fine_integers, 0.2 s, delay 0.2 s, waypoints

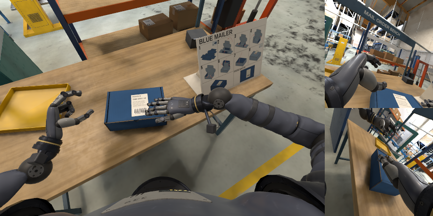R 396 -57 904, 7 29 -96, 20 93 29, 26, tips 56 104 75, 27 143 97, 10 146 109, -18 145 98, -40 123 85. L 417 238 1032, 66 -71 -24, -69 -46 -56, 55, tips 15 -11 124, 24 -82 125, 6 -82 125, -10 -41 66, -22 -39 60. Base. Head -5 57. Camera 120 -6 1427, 54 -5 -84, -9 -100 0
39593,-5708,90402,3280,30538,4577,2585,5555,10352,7459,2710,14288,9709,967,14586,10902,-1760,14456,9791,-3963,12304,8528,41727,23753,103153,17937,-15579,18566,5544,1486,-1143,12434,2382,-8198,12521,634,-8176,12541,-1006,-4071,6557,-2157,-3864,5977,0,0,0,-869,9967

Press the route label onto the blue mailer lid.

34583,-12089,93884,3379,30560,4541,2935,5557,10351,7459,2734,14258,9721,485,15355,10179,-1788,14481,9767,-3953,12217,8575,41725,23749,103117,17945,-15583,18565,5490,1494,-1151,12436,2328,-8131,12567,627,-8145,12533,-1009,-4067,6485,-2133,-3868,5989,-34,0,3,-863,9969
